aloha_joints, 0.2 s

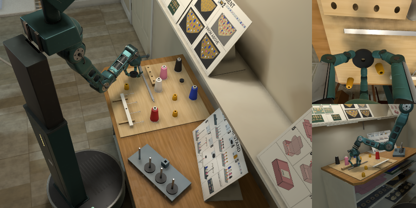R joints -9 18 94 18 -77 153, 527 102 67, 0 0 -100, -80 -60 0, 50, tips 0 -34 152, 28 16 151, -30 17 152. Torso joints 708. Base. Camera -432 -1073 1440, 48 48 -74, 74 -68 4
[-0.153, 0.321, 1.645, 0.317, -1.345, 2.677, 0.34, 0.000, -0.034, 0.152, 0.028, 0.016, 0.151, -0.030, 0.017, 0.152, 0.708, 0.000, 0.000, 0.000]

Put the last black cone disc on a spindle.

[-0.133, 0.313, 1.668, 0.318, -1.361, 2.680, 0.24, 0.000, -0.026, 0.150, 0.020, 0.011, 0.149, -0.019, 0.012, 0.149, 0.708, 0.000, 0.000, 0.000]
